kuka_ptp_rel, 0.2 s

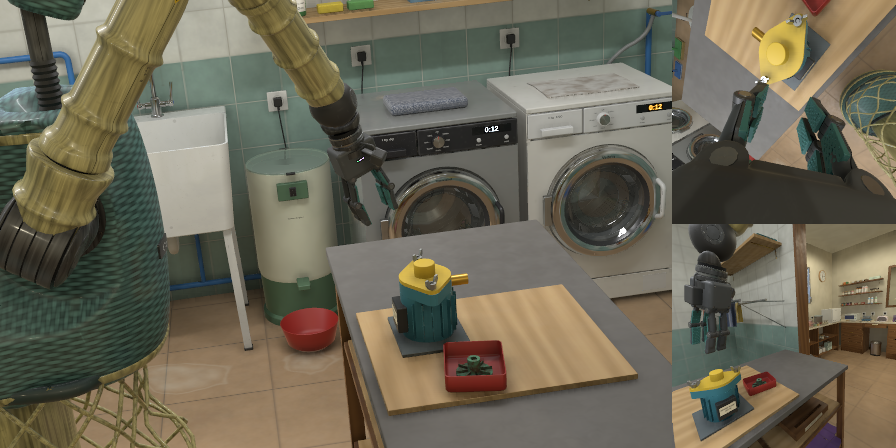R joints 149 -1 44 118 129 27 144, 583 159 293, 25 18 -95, -85 -43 -31, 50. Torso joints 733. Camera 630 -1586 934, -7 93 -36, 100 4 -9

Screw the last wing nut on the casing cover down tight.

END
